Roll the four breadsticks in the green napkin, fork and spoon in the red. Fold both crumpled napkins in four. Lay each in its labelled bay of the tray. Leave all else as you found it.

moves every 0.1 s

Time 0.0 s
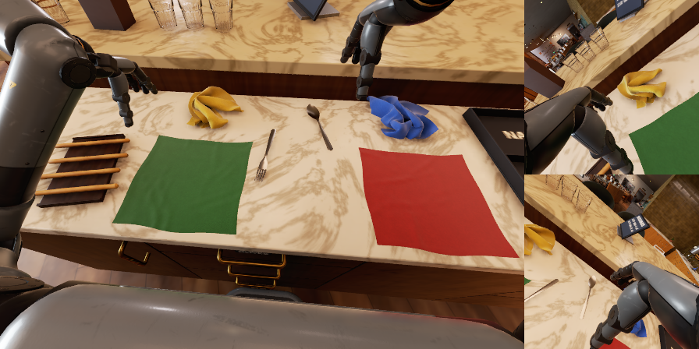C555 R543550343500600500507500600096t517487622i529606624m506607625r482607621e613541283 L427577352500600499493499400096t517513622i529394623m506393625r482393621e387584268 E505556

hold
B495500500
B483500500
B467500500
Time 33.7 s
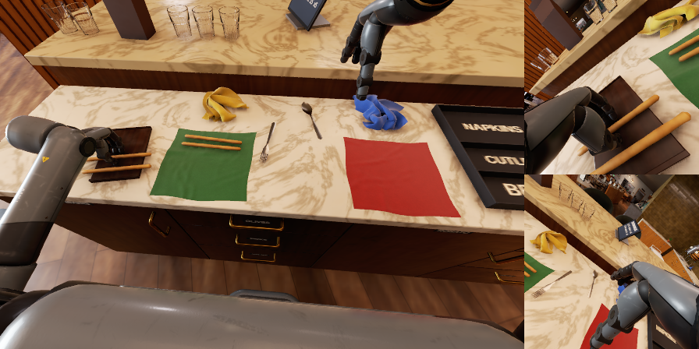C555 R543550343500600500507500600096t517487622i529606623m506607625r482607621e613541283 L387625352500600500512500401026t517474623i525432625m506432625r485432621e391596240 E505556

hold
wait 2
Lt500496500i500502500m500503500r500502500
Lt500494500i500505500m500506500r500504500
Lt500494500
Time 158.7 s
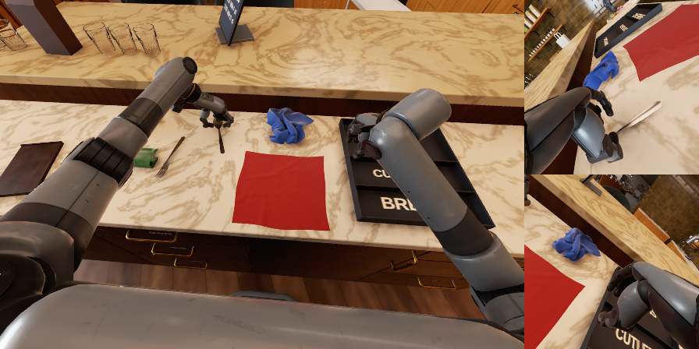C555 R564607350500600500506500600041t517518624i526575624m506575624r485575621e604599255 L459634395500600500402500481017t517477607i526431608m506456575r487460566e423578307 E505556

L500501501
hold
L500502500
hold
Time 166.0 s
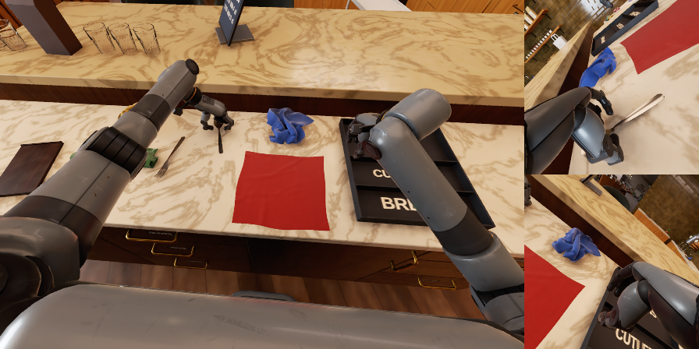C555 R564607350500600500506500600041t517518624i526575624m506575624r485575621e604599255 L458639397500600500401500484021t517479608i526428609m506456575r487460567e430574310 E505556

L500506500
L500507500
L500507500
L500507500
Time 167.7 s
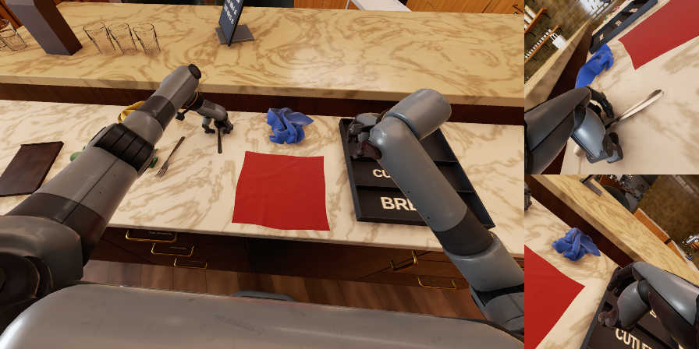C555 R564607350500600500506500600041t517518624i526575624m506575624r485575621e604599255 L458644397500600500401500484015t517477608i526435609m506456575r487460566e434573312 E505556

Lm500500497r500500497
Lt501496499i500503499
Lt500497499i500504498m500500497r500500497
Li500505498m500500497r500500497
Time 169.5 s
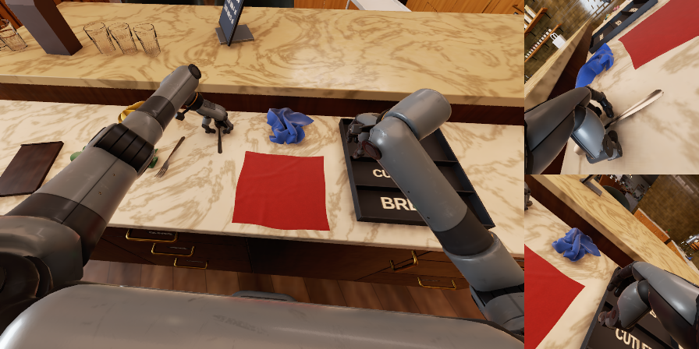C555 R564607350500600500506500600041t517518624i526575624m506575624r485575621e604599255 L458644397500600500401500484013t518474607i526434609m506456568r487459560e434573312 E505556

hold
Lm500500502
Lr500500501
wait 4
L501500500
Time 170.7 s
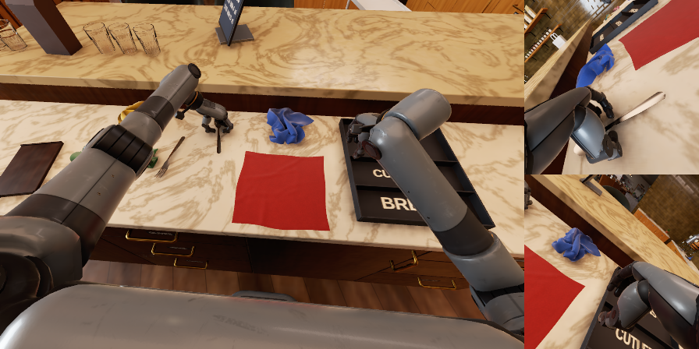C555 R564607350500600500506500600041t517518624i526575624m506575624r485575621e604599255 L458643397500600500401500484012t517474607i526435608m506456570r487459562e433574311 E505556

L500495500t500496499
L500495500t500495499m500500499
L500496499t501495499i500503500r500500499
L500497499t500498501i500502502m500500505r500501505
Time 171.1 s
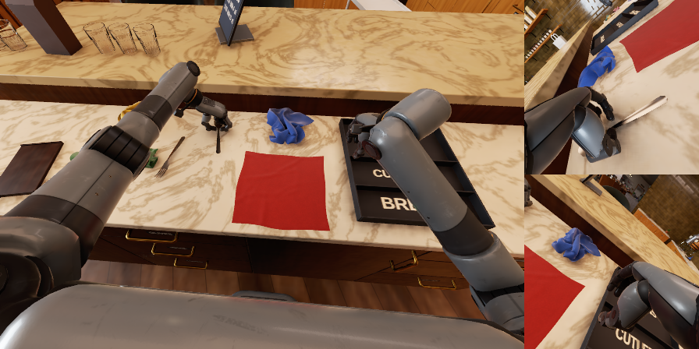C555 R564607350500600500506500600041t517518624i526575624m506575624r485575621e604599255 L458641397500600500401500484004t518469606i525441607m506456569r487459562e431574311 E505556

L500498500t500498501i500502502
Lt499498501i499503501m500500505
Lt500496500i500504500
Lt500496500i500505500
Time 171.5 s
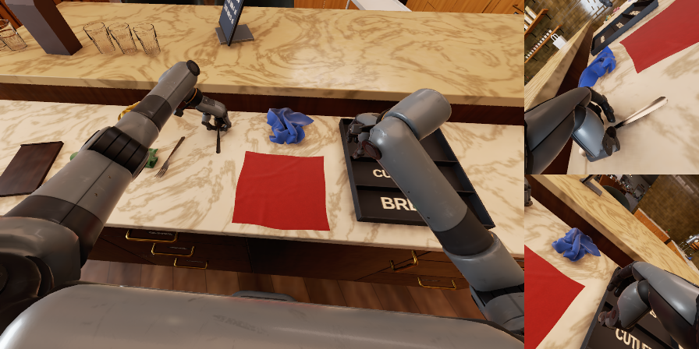C555 R564607350500600500506500600041t517518624i526575624m506575624r485575621e604599255 L458640397500600500401500484000t517466607i525445609m506456575r487460567e431574311 E505556

Lt500496500i500504500
Lt500496500i500504500
L500499500t500496500i500502500
L500497501501500500500t500496500
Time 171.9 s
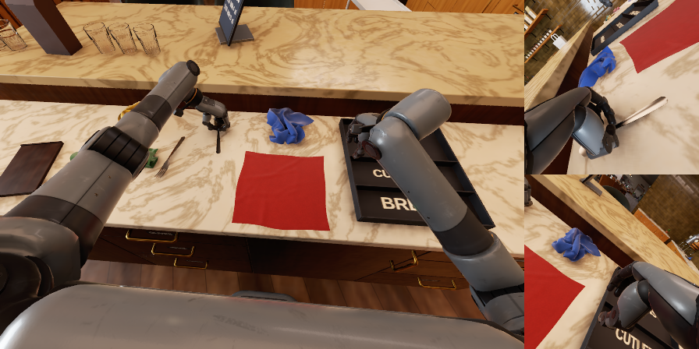C555 R564607350500600500506500600041t517518624i526575624m506575624r485575621e604599255 L458640397500600500401500484000t517462608i524449609m506456575r487460567e431574311 E505556

L499495502502500500500t500496500
L499492503503501500500t501497498i500504498m500500499r500500499
L499490504503501500500t501499498i500503498m500500497r500500497
L499489504503501500500
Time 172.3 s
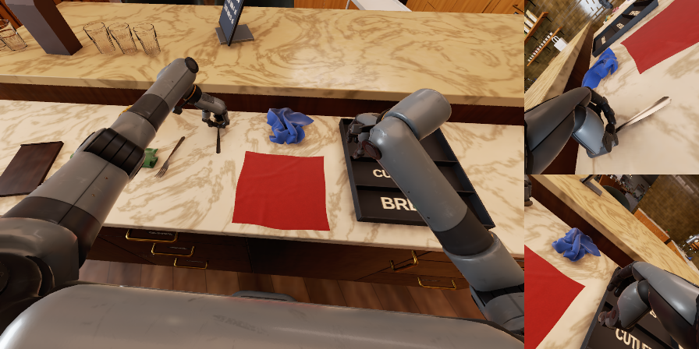C555 R564607350500600500506500600041t517518624i526575624m506575624r485575621e604599255 L458637399500600503401500485000t517461607i524450609m506456574r487460566e429575310 E505556

L499489504504501499500t500498499m500500497r500500497
L499491503i500502499m500500497r500500498
L499494502502501500500m500500497r500499498
hold
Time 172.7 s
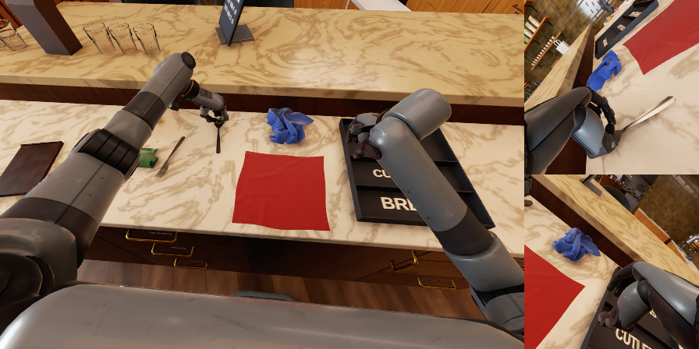C555 R564607350500600500506500600041t517518624i526575624m506575624r485575621e604599255 L457633400501600508401502486000t517461607i524450608m506456570r487459562e427575310 E505556

hold
hold
Lt500500501i500500502m500500501
Lt500508509i501487513m500501514r500502505
Lt497526516i503465518m500487539r501500528
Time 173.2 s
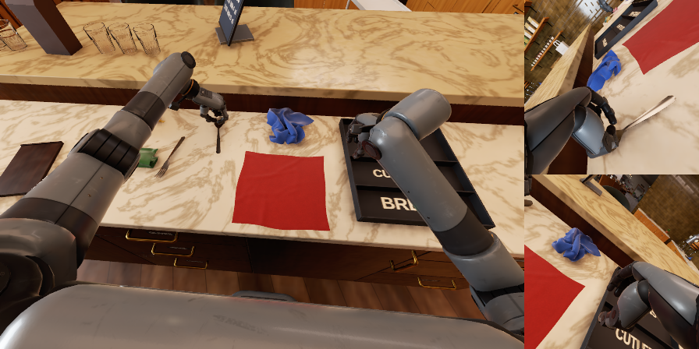C555 R564607350500600500506500600041t517518624i526575624m506575624r485575621e604599255 L457633400500600508401501487000t517465613i525442618m506458578r487460565e427575309 E505556

Lt500540514i504453512m500457551r499478554
Lt501542506i503463503m500445539r496441552
Lt502524501i502481498m500455517r495440530
Lt501513498i501490497m500477502
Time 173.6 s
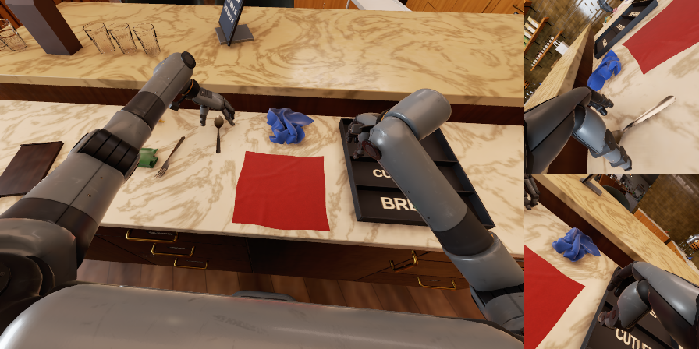C555 R564607350500600500506500600041t517518624i526575624m506575624r485575621e604599255 L457633400500600508401501487088t517507624i529399625m506406625r484413623e427575309 E505556

Lt500506498m500487499r499485499
Lr499491499
Lm500495500r499493499
Lt500501500
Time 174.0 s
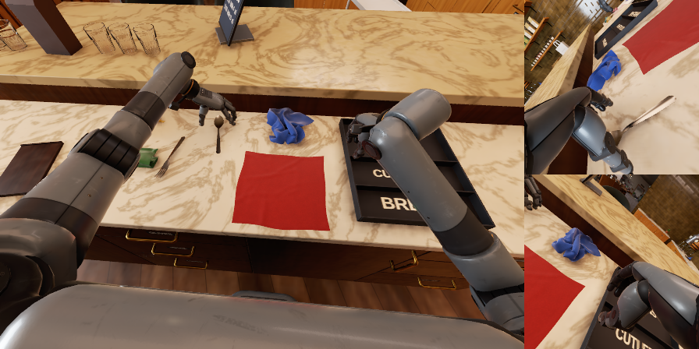C555 R564607350500600500506500600041t517518624i526575624m506575624r485575621e604599255 L457633400500600508401502487096t517513622i529396624m506393624r482394621e427575309 E505556

hold
Lt500487502i499505501m500507500r500505500
L500500501t500488502i499511501m500512500r501511500
L499500502t500486501i499510500m500512500r501511500
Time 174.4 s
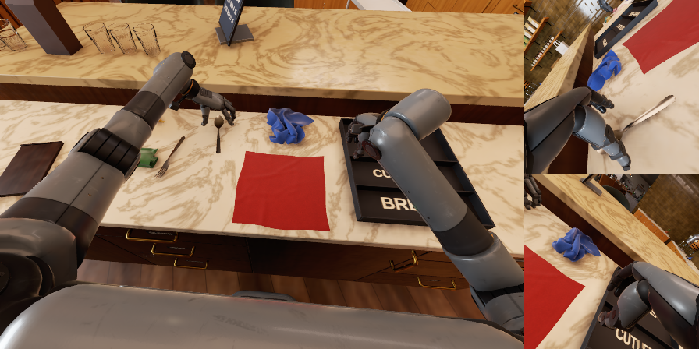C555 R564607350500600500506500600041t517518624i526575624m506575624r485575621e604599255 L457633401500600508401501487088t516506623i528402626m506400625r483399621e427574310 E505556

L500501503501500500500i499507499m500512500r501511500
L500501503502500500500i499507499m500512500r501511500
L499501504i500504500m500505500r501510500
L499501504501500500500t500498498i500504500m500505500r500505500
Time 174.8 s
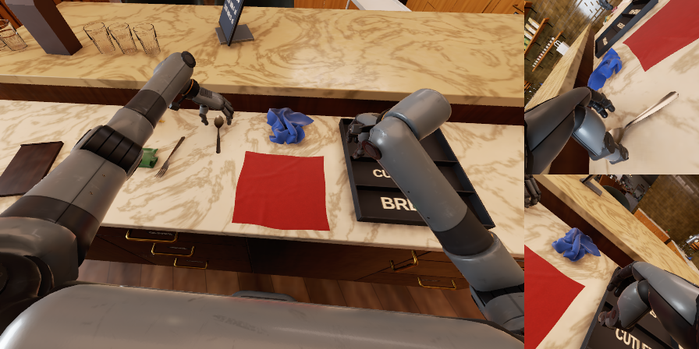C555 R564607350500600500506500600041t517518624i526575624m506575624r485575621e604599255 L457634402500600510401502487067t517496624i527412625m506413625r484413621e429573310 E505556

L500501504502500500500i500504500r500503500
L499501504t500495500
L499501504501500500500i500501500
L500501504501500500500t500490500i500504500m500503500
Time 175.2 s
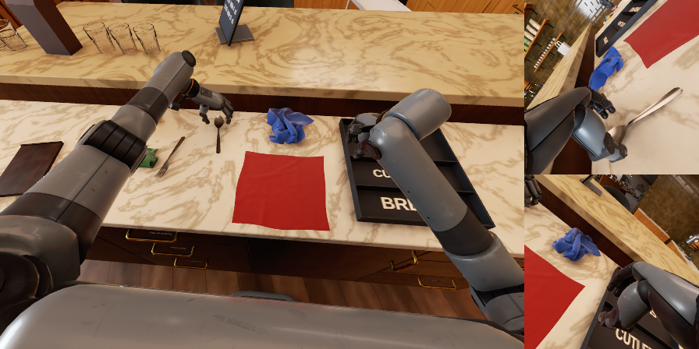C555 R564607350500600500506500600041t517518624i526575624m506575624r485575621e604599255 L457634404501599512401502487060t517492623i527415625m506416625r484416621e431572312 E505556

L500501504502501500500t500498500i500501500m500501500
L499501504
L499501504502500500500m500499500
Lm500499500
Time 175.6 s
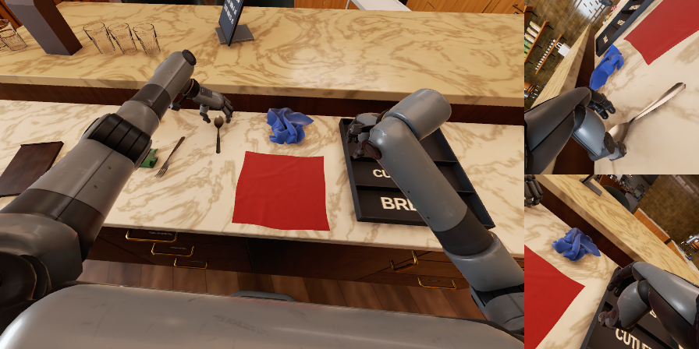C555 R564607350500600500506500600041t517518624i526575624m506575624r485575621e604599255 L456635406501599514401503487057t517490623i527417625m506417625r484416621e434569313 E505556

L499500502
hold
L501500501
hold
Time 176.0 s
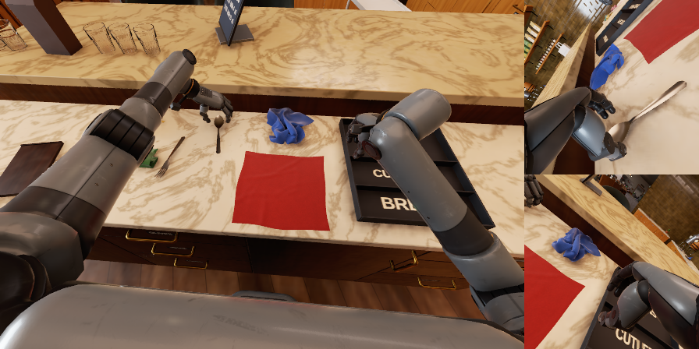C555 R564607350500600500506500600041t517518624i526575624m506575624r485575621e604599255 L456635406501599515401503487057t517490623i527417625m506416625r484416621e436568314 E505556

hold
hold
hold
R500499500e500503502 L500499500e492509497
Re501506505 L500499500e487515496
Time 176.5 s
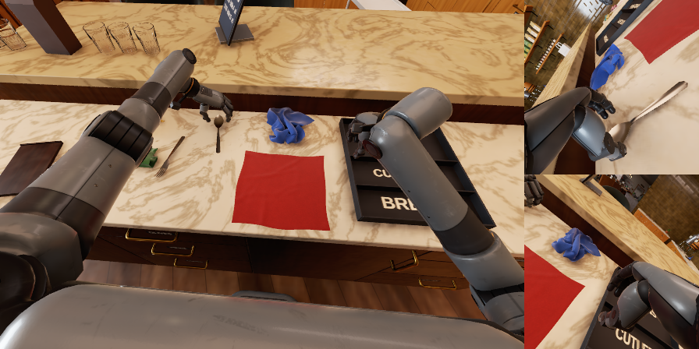C555 R564606350500600500506500600041t517518624i526575624m506575624r485575621e604598256 L456633406500599515401502487057t517490623i527417625m506416625r484416621e435567314 E505556

Re501509507 Le487518496
Re500511508 L500499500e489518497
R500499500e500513509 Le490519497
Re500514510 Le491519498
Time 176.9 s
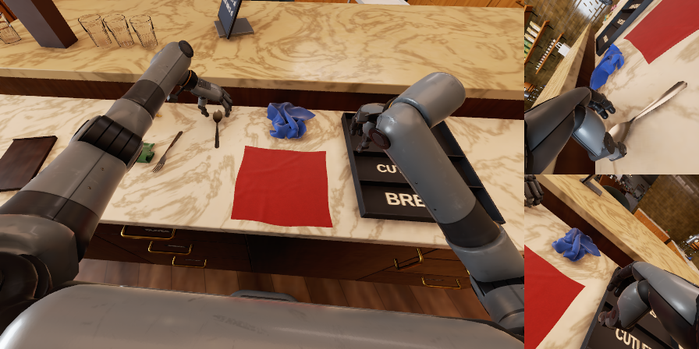C555 R564599350500600500506500600041t517518624i526575624m506575624r485575621e605596259 L456627406500599515401502487057t517490623i527417625m506416625r484416621e430568312 E505556

Re501513511 Le492518499
R500500500e500512510 Le493515500
Re500511509 Le494513499
R500500500e500509507 L500500500e496511500
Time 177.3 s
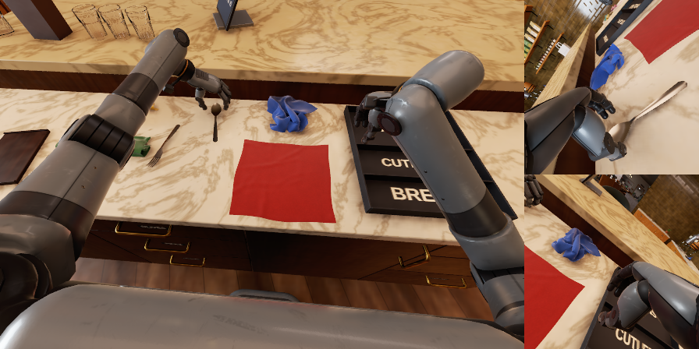C555 R564591350500600500506500600041t517518624i526575624m506575624r485575621e605594263 L456619406500599515401502487057t517490623i527417625m506416625r484416621e427568312 E505556

Re500506505 Le498508500
L500500500
hold
hold
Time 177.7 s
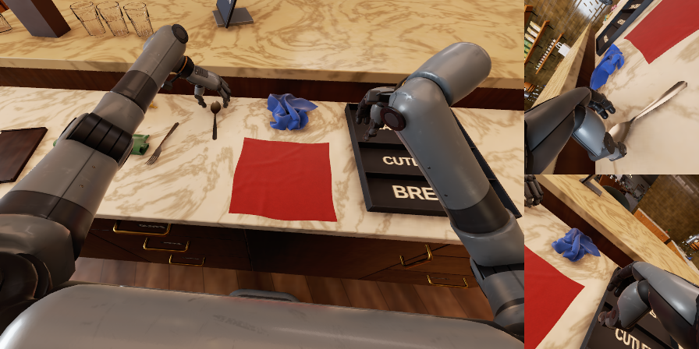C555 R564589350500600500506500600041t517518624i526575624m506575624r485575621e605594264 L456617406501599515401502487057t517490623i527417625m506416625r484416621e427568312 E505556

hold
hold
L500500497 B502500500
L499500494 B505500500
L498500492 B508500500
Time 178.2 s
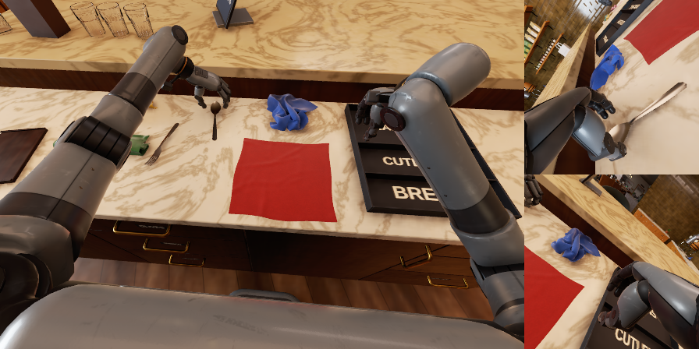C555 R564589350500600500506500600041t517518624i526575624m506575624r485575621e605594265 L456617406501599515401502487057t517490623i527417625m506416625r484416621e425570311 E505556

L499501491 B511500500
L499501489 B513500500
L499501488 B513500500
L499500487 B513500500
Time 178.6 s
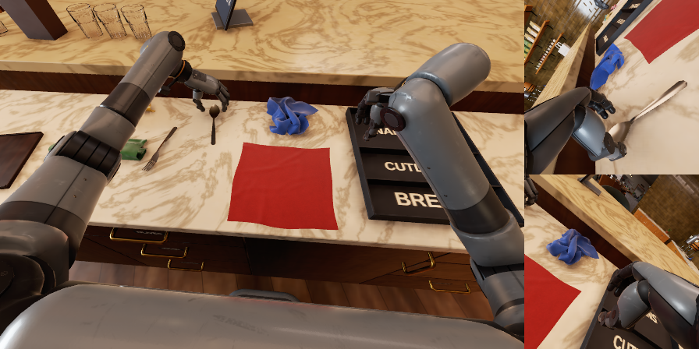C555 R564590350500600500506500600041t517518624i526575624m506575624r485575621e605594265 L456617401500599515401502487057t517490623i527417625m506416625r484416621e419574307 E505556

L499499488 B512500500
L499500491 B509500500
L499501495 B506500500
L500499497
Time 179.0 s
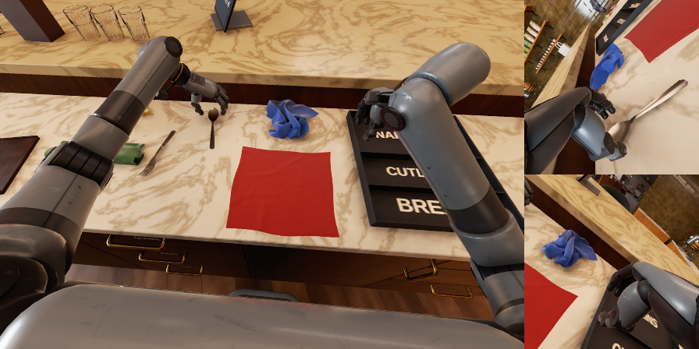C555 R564590350500600500506500600041t517518624i526575624m506575624r485575621e605594264 L456618396500599515401502487057t517490623i527417625m506416625r484416621e415577303 E505556

hold
hold
hold
hold
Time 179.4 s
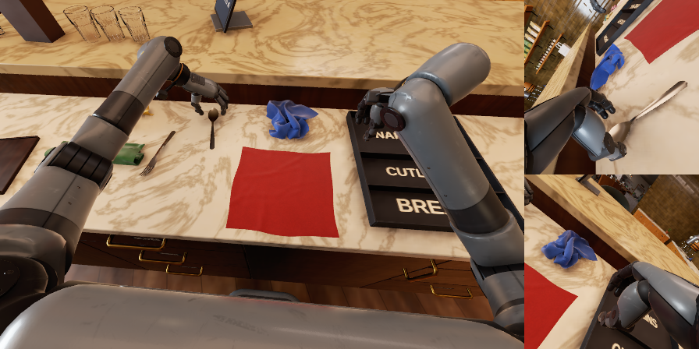C555 R564589350500600500506500600041t517518624i526575624m506575624r485575621e605594265 L456617396501599515401502487057t517490623i527417625m506416625r484416621e415577304 E505556

hold
L499500502498501500500
L499500503495502501500
L499502504493502501500
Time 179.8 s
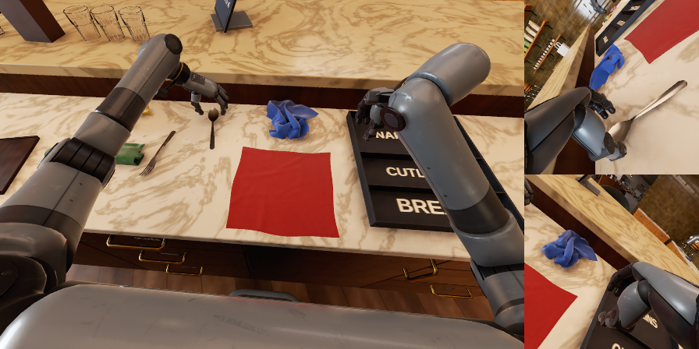C555 R564589350500600500506500600041t517518624i526575624m506575624r485575621e605594264 L455617397500599511401502489057t517490623i527417625m506416625r484416621e417575306 E505556

L498504505492502501500
L498505505493502501500
L499505504495502501500
L499506501497501501500
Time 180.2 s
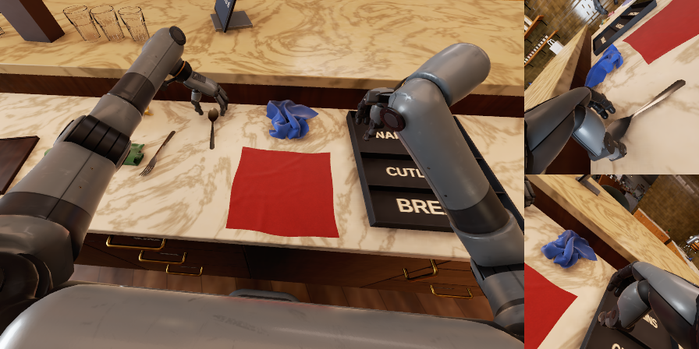C555 R564590350500600500506500600041t517518624i526575624m506575624r485575621e605594264 L454620398500600501400500492057t517490623i527417625m506416625r484416621e426568312 E505556

L500506500
L500507500
L500505500
L500503500
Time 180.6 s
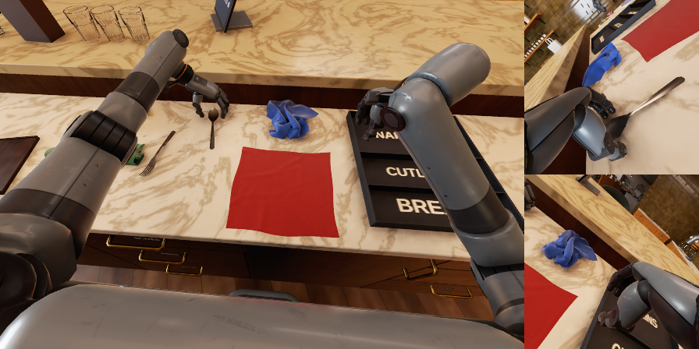C555 R564589350500600500506500600041t517518624i526575624m506575624r485575621e605594264 L455622399499600500400499492057t517490623i527417625m506416625r484416621e428567313 E505556

hold
hold
Li500499500
L500503500
hold
Lm500499500
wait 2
Lt500495500i500505500m500505500r500505500
hold
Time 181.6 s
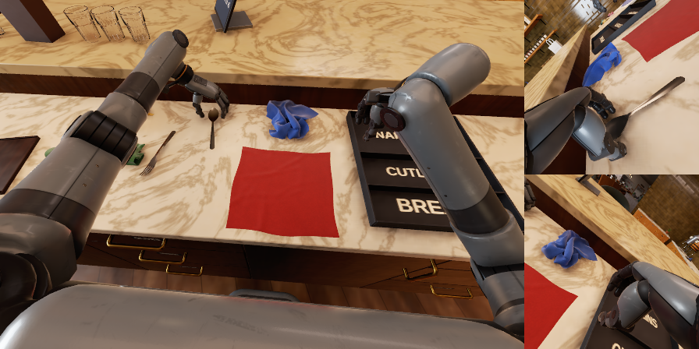C555 R564589350500600500506500600041t517518624i526575624m506575624r485575621e605594265 L455622399500600500400500492056t517490624i527417625m506417624r484417621e428567313 E505556

Lt500495500r500505500
Lt500496500i500505500m500505500r500505500
Lt500496500m500505500r500505500
Lt500496500i500505500m500505500r500505500
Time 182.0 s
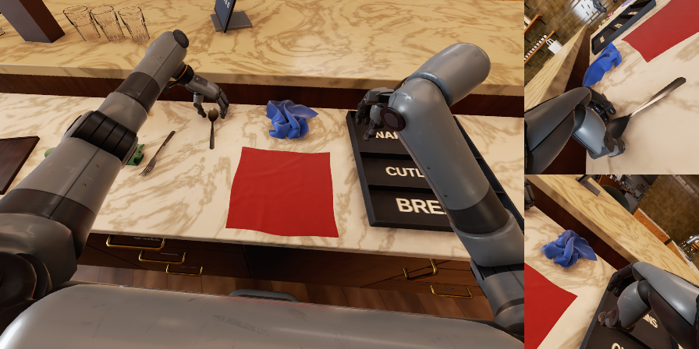C555 R564589350500600500506500600041t517518624i526575624m506575624r485575621e604594265 L455622399500600500400500492047t517484624i527419625m506423624r485423621e428567313 E505556

Lt500496500m500505500r500505500
L498503500t500496500i500505500m500505500r500505500
Lt500496500m500505500r500506500
Lt500496500i500505500m500505500r500506500
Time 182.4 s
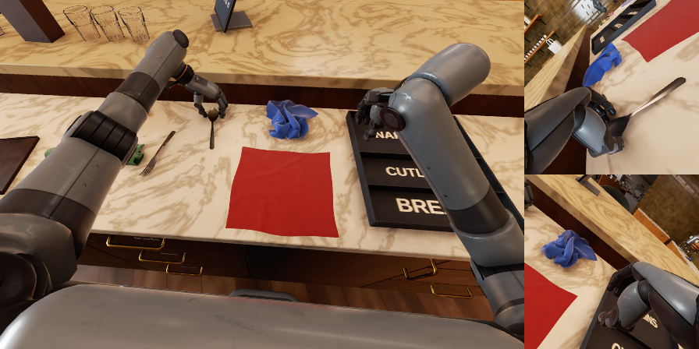C555 R564589350500600500506500600041t517518624i526575624m506575624r485575621e604594265 L455622399500600500400500492038t517480624i526421625m506430624r485430621e428567313 E505556

Lt500496500i499505500m500505500r500506500
Lt500496500i499505500m500505500r501506500
Lt500496500i499506500m500505500r501506500
Lt500496500i499506500m500499500r501506500
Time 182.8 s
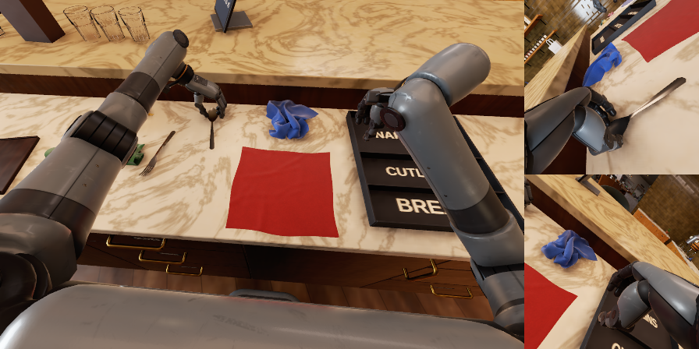C555 R564589350500600500506500600041t517518624i526575624m506575624r485575621e604594265 L455622399500600500400500492030t517476624i526424625m506435625r486437621e428567313 E505556

Lt500498500i499507500r501506500
Lt500501500i499507500r501506500
Li499508499r500501499
Li499508499
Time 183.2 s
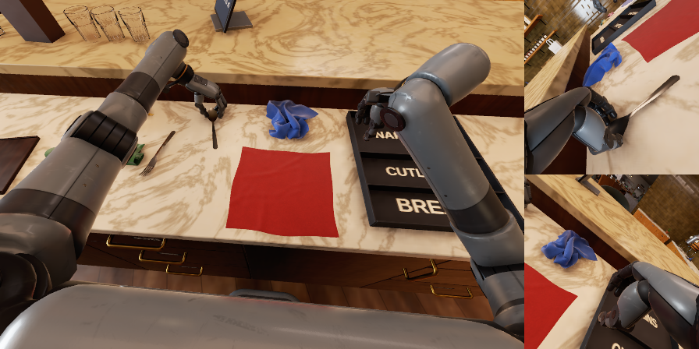C555 R564589350500600500506500600041t517518624i526575624m506575624r485575621e604594265 L455622399500600500400500492028t517476624i526430625m506433625r487443621e428567313 E505556

Li499508499
Lr500499500
Li499505500
Li500503500
Lt500494499i500503499m500501500r500499500
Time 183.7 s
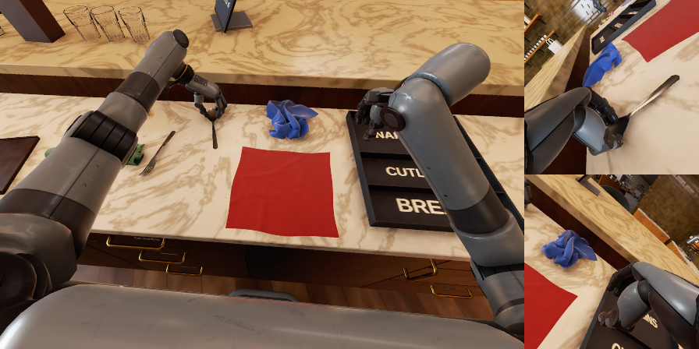C555 R564589350500600500506500600041t517518624i526575624m506575624r485575621e604594265 L455622399500600500400500492025t517476624i525436625m506433625r486442621e428567313 E505556

Lt500491498i500504498m500502499
Lm500503499r500501500
Lt501494499i500504499r500501500
Li500505499
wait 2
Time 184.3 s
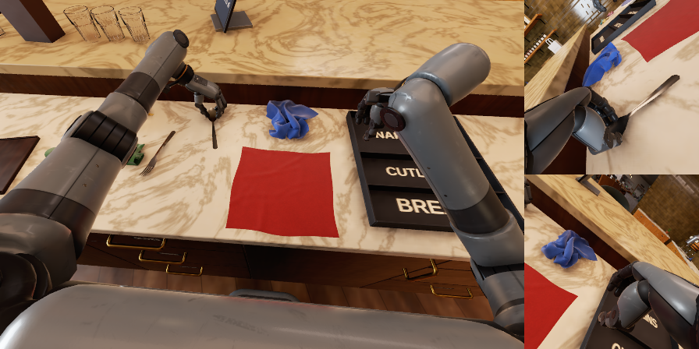C555 R564589350500600500506500600041t517518624i526575624m506575624r485575621e604594265 L455622399499600500400500492021t517473623i525436624m506435624r486441621e428567313 E505556

L498500500
L498497500
L499495500
L500494500
